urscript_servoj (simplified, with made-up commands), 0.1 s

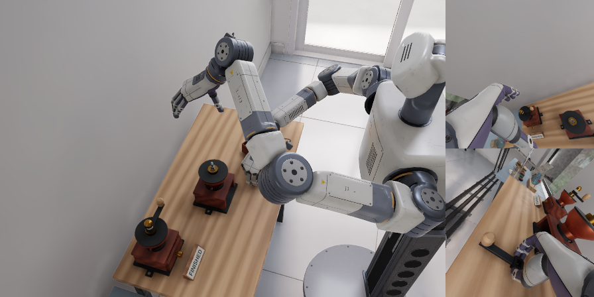R joints 20 53 -48 103 67 -45 -29, 450 -201 15, 0 0 -100, 51 86 0, 21, tips 15 28 124, 24 64 125, 7 64 125, -10 40 62, -21 40 56. L joints 111 5 -74 69 70 -98 60, 608 -48 545, 0 0 -100, -100 0 0, 96, tips 15 12 123, 21 -106 124, 4 -106 125, -13 -107 122, -28 -104 102. Torso joints 780. Base. Camera 444 772 1333, 9 -65 -76, -100 -7 -6
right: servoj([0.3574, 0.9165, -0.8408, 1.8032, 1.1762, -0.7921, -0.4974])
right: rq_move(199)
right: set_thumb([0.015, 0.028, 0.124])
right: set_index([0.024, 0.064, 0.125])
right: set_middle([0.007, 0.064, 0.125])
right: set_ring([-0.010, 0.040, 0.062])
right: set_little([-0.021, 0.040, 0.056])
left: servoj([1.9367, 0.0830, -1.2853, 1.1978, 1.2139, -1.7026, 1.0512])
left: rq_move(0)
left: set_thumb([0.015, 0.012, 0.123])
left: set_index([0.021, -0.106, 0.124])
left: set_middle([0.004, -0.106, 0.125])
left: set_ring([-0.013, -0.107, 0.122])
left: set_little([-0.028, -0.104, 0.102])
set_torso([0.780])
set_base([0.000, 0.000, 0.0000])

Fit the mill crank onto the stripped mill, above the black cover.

right: servoj([0.3581, 0.9179, -0.8401, 1.8056, 1.1762, -0.7935, -0.4955])
right: rq_move(238)
right: set_thumb([0.017, 0.044, 0.120])
right: set_index([0.023, 0.055, 0.123])
right: set_middle([0.006, 0.055, 0.122])
right: set_ring([-0.010, 0.040, 0.059])
right: set_little([-0.020, 0.039, 0.054])
set_base([0.000, 0.000, -0.0002])
